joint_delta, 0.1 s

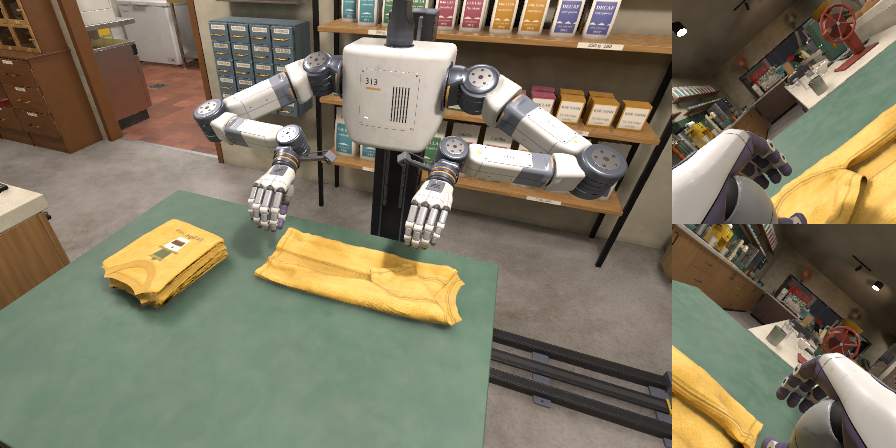R joints 60 52 -77 131 4 -71 77, 548 -130 96, 51 7 -86, 84 14 52, 40, tips 15 19 124, 21 75 125, 4 74 125, -13 75 122, -27 77 109. L joints 51 60 -70 142 2 -77 78, 494 172 97, 50 -4 -86, -86 7 -50, 40, tips 15 -19 124, 21 -74 126, 4 -74 125, -13 -75 121, -28 -77 109. Torso joints 582. Base. Camera 1149 258 592, -76 -31 -58, -37 93 0

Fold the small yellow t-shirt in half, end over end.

R522544505512578579452499t500499500i500500500m500500500r500500500l500500500 L550485517468612534440500t500500500i500500500m500499500r500500500l500500500
